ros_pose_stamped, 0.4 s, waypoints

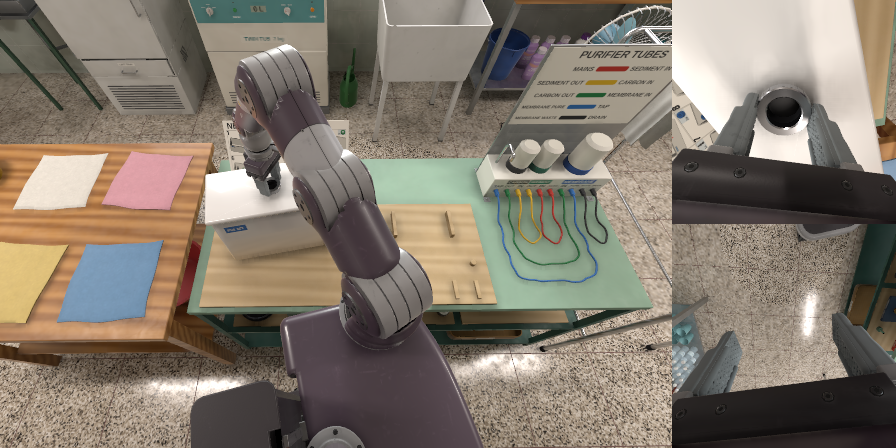R 292 -307 451, 0 0 -100, 0 100 0, 94. L -89 635 296, 1 -1 -100, -61 -79 0, 52. Base. Head 76 60. Camera -45 68 998, 12 49 -86, 97 -24 0
right_pose: {position: {x: 0.2925, y: -0.3065, z: 0.4515}, orientation: {x: 0.000, y: -1.000, z: 0.001, w: 0.000}}
right_gripper: {position: 0.0940}
left_pose: {position: {x: -0.0889, y: 0.6351, z: 0.2958}, orientation: {x: 0.947, y: -0.322, z: 0.006, w: 0.002}}
left_gripper: {position: 0.0518}
base: {forward: 0.0000, left: 0.0000, turn_left: 0.000}
head: {pan: 1.324, tilt: 1.042}

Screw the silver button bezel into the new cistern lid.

right_pose: {position: {x: 0.2928, y: -0.3071, z: 0.4512}, orientation: {x: 0.000, y: -1.000, z: 0.000, w: 0.000}}
left_pose: {position: {x: -0.0886, y: 0.6346, z: 0.2955}, orientation: {x: 0.719, y: -0.695, z: 0.005, w: -0.003}}
left_gripper: {position: 0.0421}
base: {forward: 0.0000, left: -0.0002, turn_left: -0.001}
